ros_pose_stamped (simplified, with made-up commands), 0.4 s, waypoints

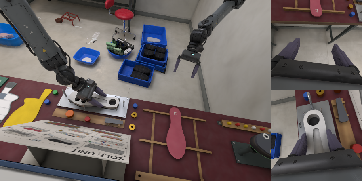R 173 -422 41, 44 51 -74, 76 -65 0, 56. L 268 51 112, 43 -54 -72, -78 -62 0, 94. Base. Camera 539 -516 646, -45 38 -81, 53 84 10
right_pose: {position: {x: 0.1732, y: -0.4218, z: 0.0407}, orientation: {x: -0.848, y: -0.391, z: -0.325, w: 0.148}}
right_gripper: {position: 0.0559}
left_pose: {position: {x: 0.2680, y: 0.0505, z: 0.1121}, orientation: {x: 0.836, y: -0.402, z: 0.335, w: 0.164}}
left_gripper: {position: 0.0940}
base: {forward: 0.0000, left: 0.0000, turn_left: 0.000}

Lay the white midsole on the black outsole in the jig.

right_pose: {position: {x: 0.1733, y: -0.4217, z: 0.0408}, orientation: {x: -0.850, y: -0.387, z: -0.326, w: 0.148}}
right_gripper: {position: 0.0679}
left_pose: {position: {x: 0.2680, y: 0.0506, z: 0.1121}, orientation: {x: 0.839, y: -0.395, z: 0.338, w: 0.164}}
base: {forward: 0.0000, left: -0.0007, turn_left: 0.000}
